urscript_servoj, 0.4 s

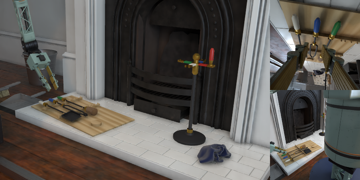R joints -25 104 59 135 -58 -19, 722 99 176, -11 -72 -68, 99 -14 -2, 42. Torso joints 9. Base. Camera -618 -1477 794, 78 54 -30, 58 -82 3
servoj([-0.4392, 1.8081, 1.0239, 2.3507, -1.0180, -0.3302])
rq_move(194)
set_torso([0.009])
set_base([0.000, 0.000, 0.0000])

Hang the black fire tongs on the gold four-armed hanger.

servoj([-0.4599, 1.8187, 1.0062, 2.3582, -1.0120, -0.3138])
set_base([0.000, 0.000, -0.0004])
